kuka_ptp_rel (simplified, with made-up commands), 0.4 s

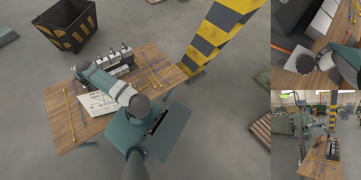R joints -3 81 62 45 127, 638 52 881, 21 49 -84, -53 -67 -52, 9, tips 10 33 124, 17 57 126, 4 57 126. Torso joints 880. Base. Head -51 63. Camera -21 123 1811, 28 -35 -89, -78 -62 0

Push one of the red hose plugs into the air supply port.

PTP_REL {A1 0.07, A2 0.05, A3 -0.07, A4 0.03, A5 -0.07}
GRIP(9.6)
SET_thumb({thumb_x -1.9, thumb_y -26.5, thumb_z 8.2})
SET_index({index_x 1.2, index_y 27.0, index_z 7.3})
SET_middle({middle_x -0.8, middle_y 17.6, middle_z 3.8})
